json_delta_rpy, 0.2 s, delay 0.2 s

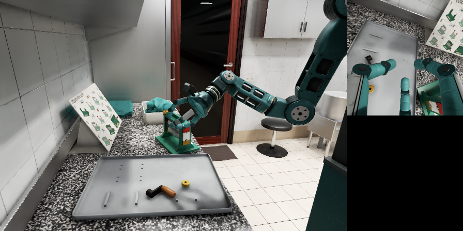R 228 478 1075, 23 75 -62, 94 -34 -6, 40, tips 0 -28 152, 24 14 152, -24 14 152. Base. Camera -486 631 1358, 92 -20 -33, -20 -98 1

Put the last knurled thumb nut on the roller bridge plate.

{"arm": {"position": {"x": -7.9, "y": 3.1, "z": -29.4}, "rotation": {"roll": -6.4, "pitch": 2.0, "yaw": 1.1}, "grip": 0.10, "thumb": {"thumb_x": 0.0, "thumb_y": 1.1, "thumb_z": -0.4}, "index": {"index_x": -1.7, "index_y": -0.5, "index_z": 0.3}, "middle": {"middle_x": 0.8, "middle_y": -0.6, "middle_z": 0.3}}}
